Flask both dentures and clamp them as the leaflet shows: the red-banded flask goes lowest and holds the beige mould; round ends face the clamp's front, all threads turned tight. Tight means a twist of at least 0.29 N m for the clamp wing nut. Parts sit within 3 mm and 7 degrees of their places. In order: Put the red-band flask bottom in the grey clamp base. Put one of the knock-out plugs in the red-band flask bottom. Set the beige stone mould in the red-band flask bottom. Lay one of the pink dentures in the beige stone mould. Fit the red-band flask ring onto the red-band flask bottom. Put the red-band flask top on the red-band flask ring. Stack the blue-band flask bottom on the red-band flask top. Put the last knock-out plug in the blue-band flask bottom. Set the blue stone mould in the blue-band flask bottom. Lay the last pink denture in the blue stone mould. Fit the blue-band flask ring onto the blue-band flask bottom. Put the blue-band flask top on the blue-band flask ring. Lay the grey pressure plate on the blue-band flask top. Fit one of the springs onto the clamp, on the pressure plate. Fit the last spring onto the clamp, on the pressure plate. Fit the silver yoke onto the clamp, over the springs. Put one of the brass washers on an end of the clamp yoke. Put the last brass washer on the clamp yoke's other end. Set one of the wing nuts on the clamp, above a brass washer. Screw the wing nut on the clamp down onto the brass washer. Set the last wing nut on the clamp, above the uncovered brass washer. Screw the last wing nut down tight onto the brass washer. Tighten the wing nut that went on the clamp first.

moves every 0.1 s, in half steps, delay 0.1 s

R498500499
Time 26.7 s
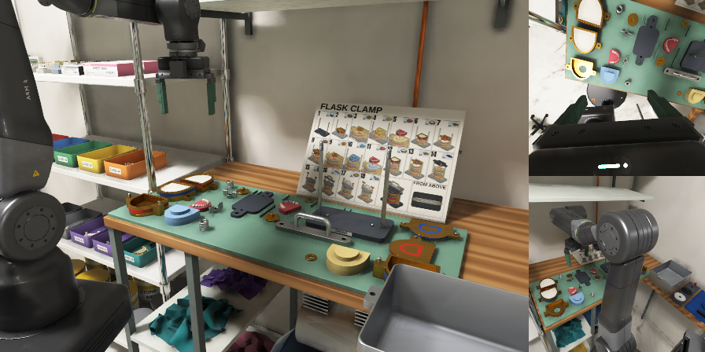C519 R454541484500600500598500481110e398464412

B499496500
B497485500
B494471500
B491459500
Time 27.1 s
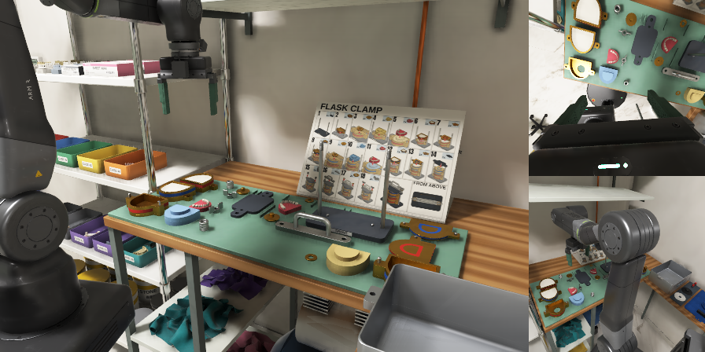C519 R456541483500600500598500481110e400464411

B489450500
B488444500
R501498498 B488442500
B488445500
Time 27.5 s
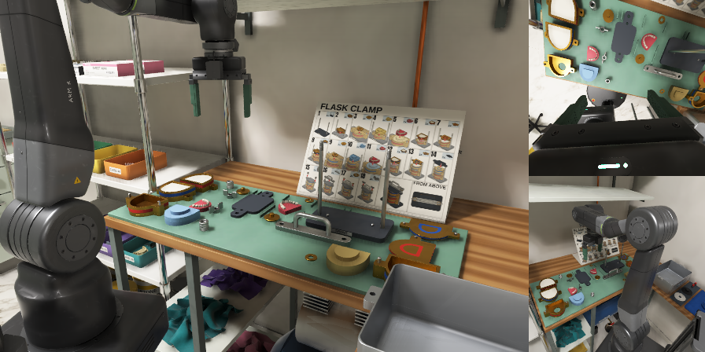C519 R478541473500600500598500481110e420464403

B489451500
B491461500
B495474500
B498488500
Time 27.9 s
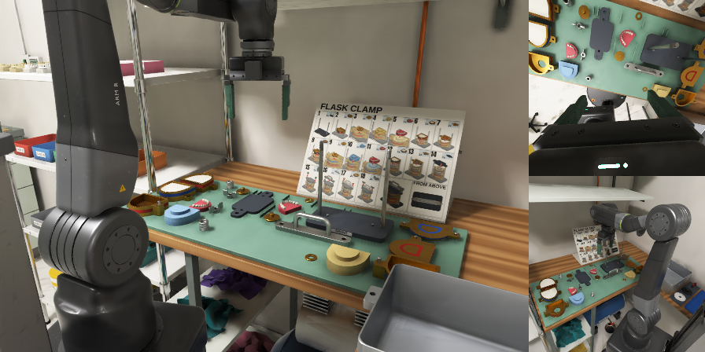C519 R498541464500600500598500480110e440464394

hold
hold
hold
hold
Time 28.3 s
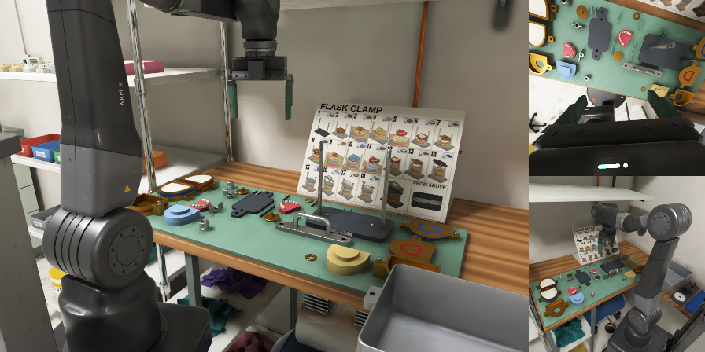C519 R498541464500600500598500481110e443464393

hold
hold
R485506505500502500500
R469514513500506500500
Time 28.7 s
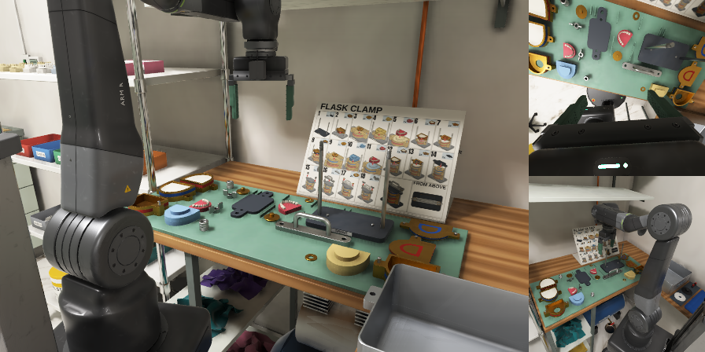C519 R498541464500600500598500480110e443464393

R445528523500510500500
R426542532500514500500
R413550538500514500500
R410554541500514500500
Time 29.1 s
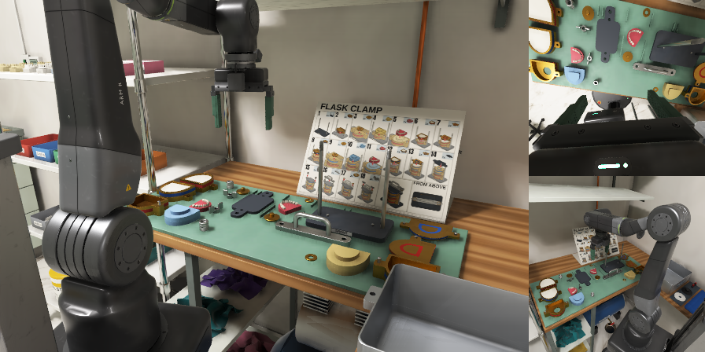C519 R485549470500600500596500472110e441464393

R409556543502514501500
R409558543502514501500
R410558541500512500500
R410560541500510500500
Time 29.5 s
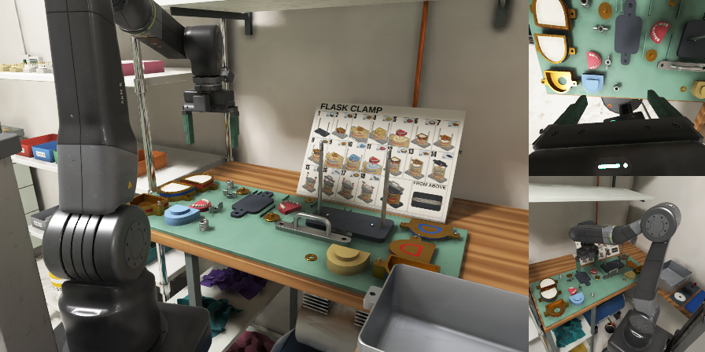C519 R465561479501600500593499462110e440465398

R412562542501508503500
R412562542501508503500
R412564542502508501500
R414564540502506501500
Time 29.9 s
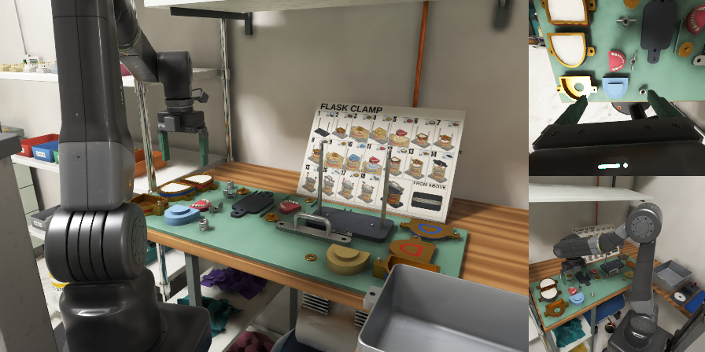C519 R446575488501600499590499456110e436467409

R414566540
R417566539501504503500
R424560538
R435552532502502501500
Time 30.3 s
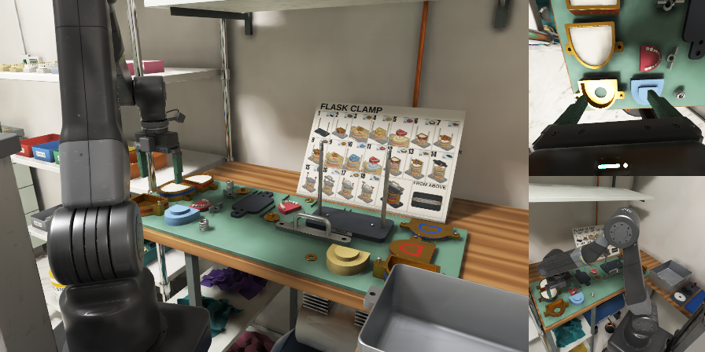C519 R427589497500600499588499453110e428472423

R457542519502504501500
R479530509502506501500
R494514504
hold
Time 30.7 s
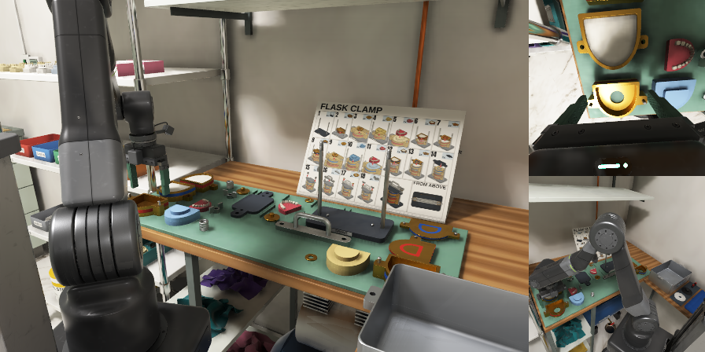C519 R419598501501600500587499450110e423477432

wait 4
R502498496
hold
hold
hold
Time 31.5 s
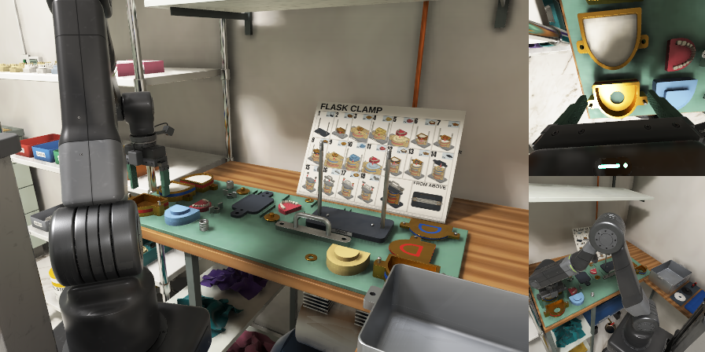C519 R419598501500600500587500450110e422477432

R501512498
R501526498500502500500
R501538498
R501542498
R501534498
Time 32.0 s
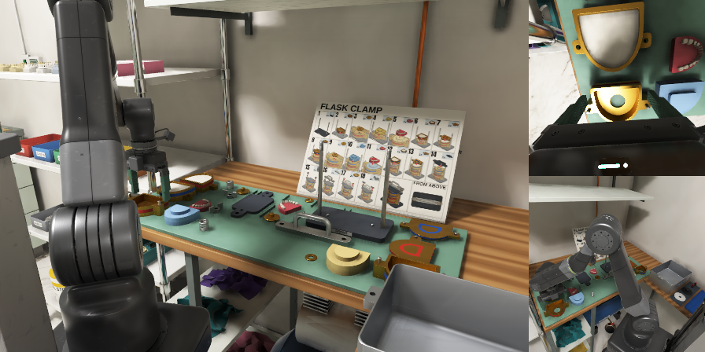C519 R419603501500600500586500450110e422479435

R501522498
R501510498
R501502498
hold
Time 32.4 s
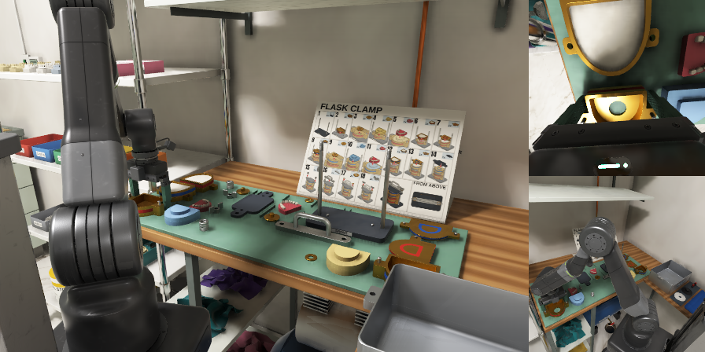C519 R419609501500600500586500450110e420481439

R501498498500500500460
R501498498500500500460
R501498498500500500460
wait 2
R502498496500500500460
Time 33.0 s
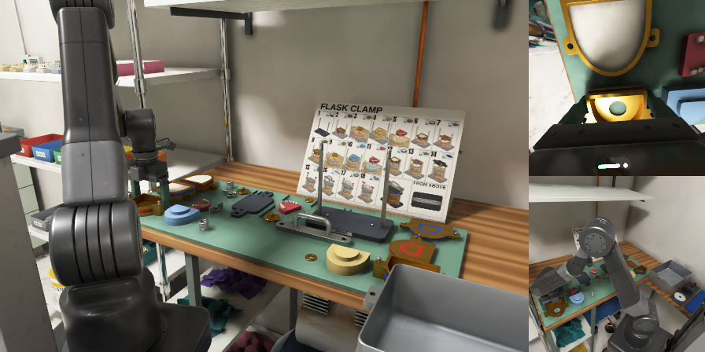C519 R419609501500600500586500450095e420481439

R502498496500500500490
R502498496500500500490
R502498496500500500490
hold
hold
R501498498
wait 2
R501478498
R503454497
R507418494
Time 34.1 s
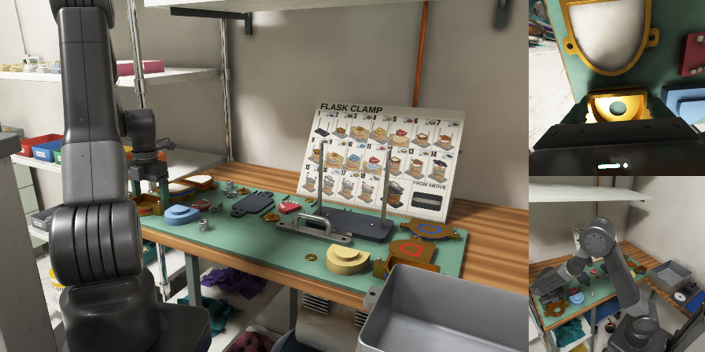C519 R419608501501600500586499450096e421481438

R517390490
R536382480
R557392472
R577412460
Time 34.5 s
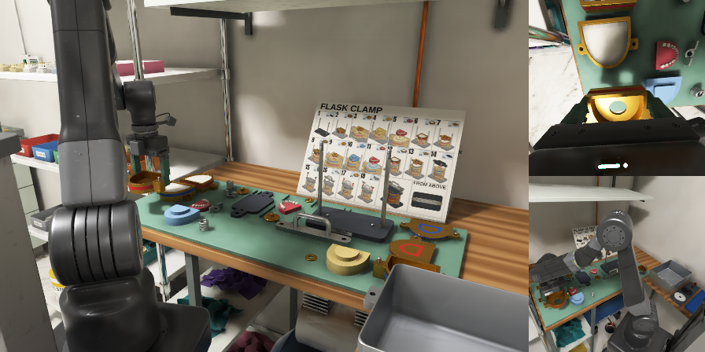C519 R423588499501600500586499450096e426473425

R591430453
R601450449
R607464445
R608472443
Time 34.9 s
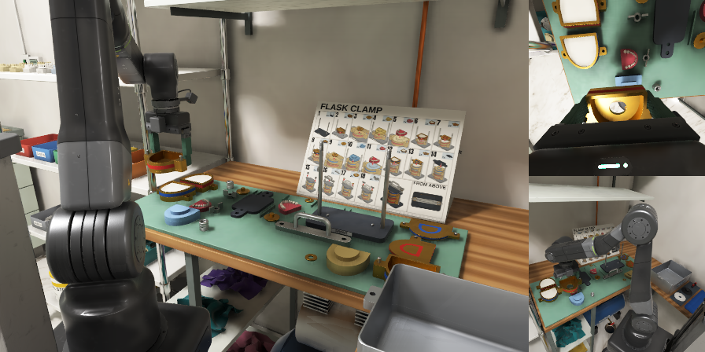C519 R442573490500600500587500450096e434467410

R607472445
R610472448
R610472448
R612472449
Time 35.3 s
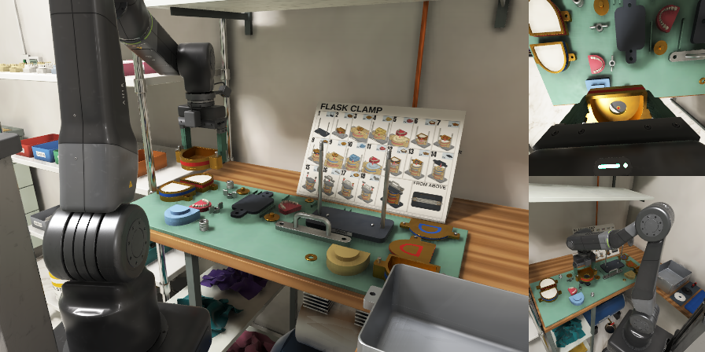C519 R466568479500600500586500450096e440465401

R610470452
R611470455
R613472458
R614472458
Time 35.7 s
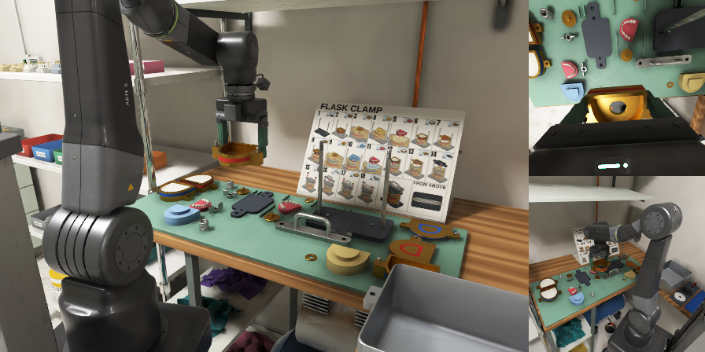C519 R490563469500600500587500450096e444465398

R617470464
R618470471
R618470477
R617470488
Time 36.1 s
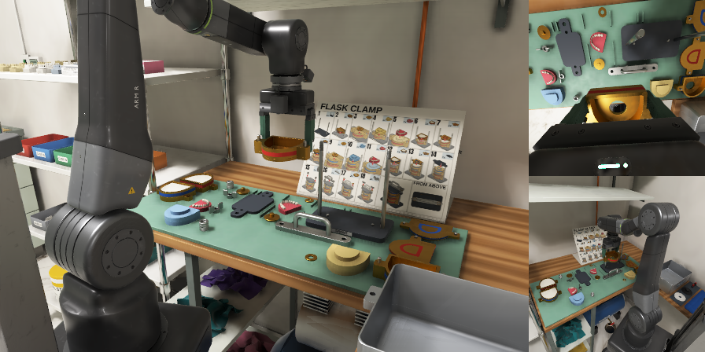C519 R515558461500600500586500450096e452467402

R617468500
R606472520
R591482535
R569514543
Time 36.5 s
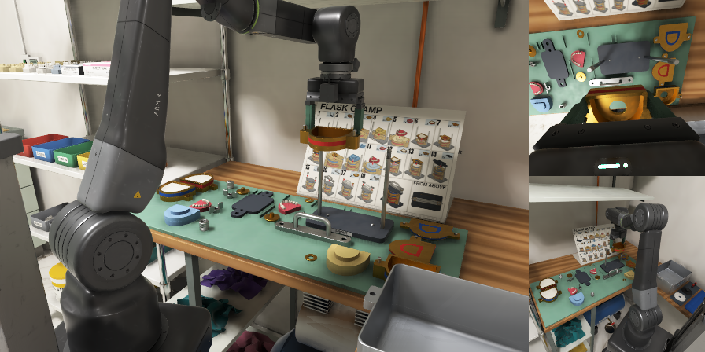C519 R540552462500600500586500450096e466472411

R549548539
R532582528
R520604519
R511614511
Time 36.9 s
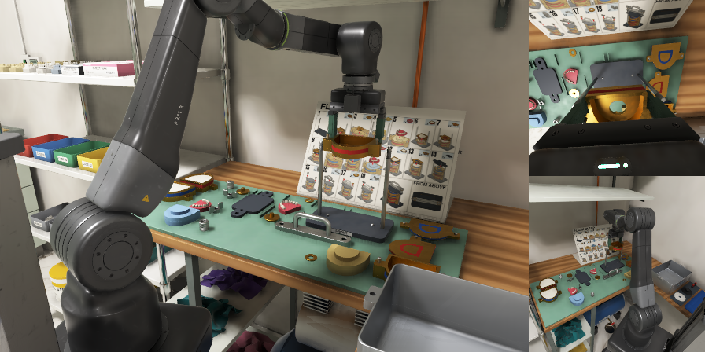C519 R553563471500600500586500450096e478479421

R504614506
R499610502
R498600499
R496574498
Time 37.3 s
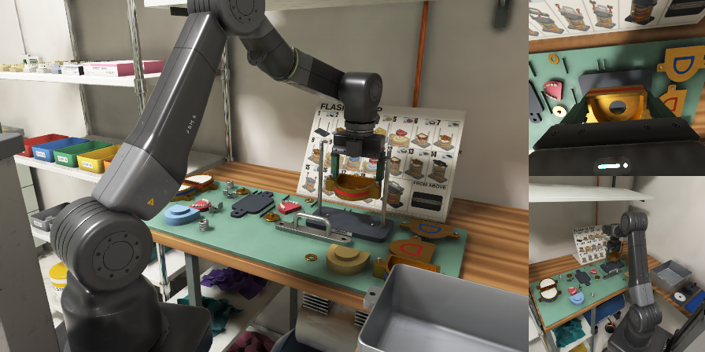C519 R555589473501600500586500450096e485487428

R496546498
R496518498
hold
hold
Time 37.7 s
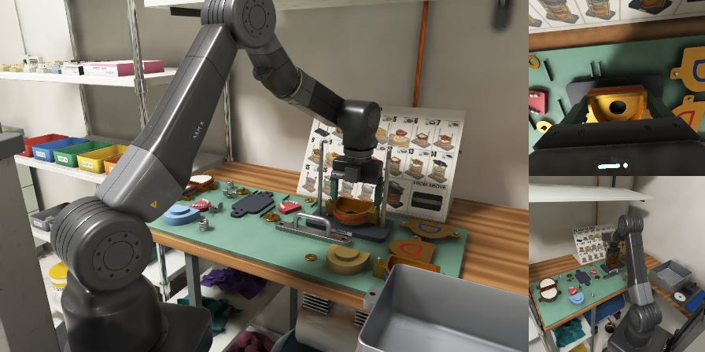C519 R555602473500600500586500450096e489491432

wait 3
R494492498
R493492497499500502500
R494492498
hold
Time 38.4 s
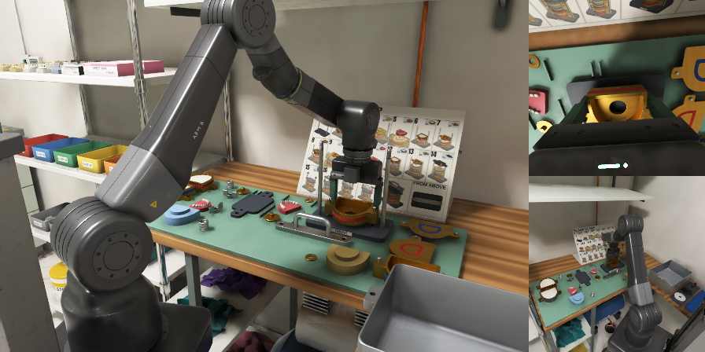C519 R555602473500600500586500450096e489491432

R498494499
hold
R496496500494498504500
R496500500491498507500
R496504500
